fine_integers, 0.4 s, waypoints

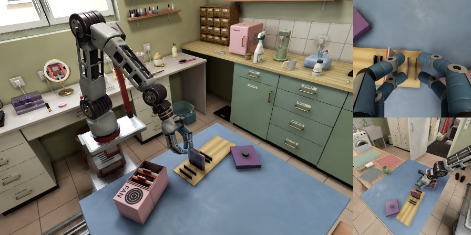R 792 181 163, 51 12 -86, 22 -97 0, 20, tips 18 -18 147, 18 18 147, -18 18 147, -18 -18 147. Base. Camera 1288 -168 725, -70 46 -56, 59 80 -9
79244,18072,16270,-29502,-3327,-8242,2020,1842,-1815,14687,1842,1805,14686,-1842,1785,14665,-1842,-1803,14683,0,0,0

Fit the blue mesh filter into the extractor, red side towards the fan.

79687,24522,15883,-29802,-2006,-8424,2021,1842,-1775,14686,1842,1766,14681,-1842,1770,14693,-1842,-1843,14675,1,-13,0
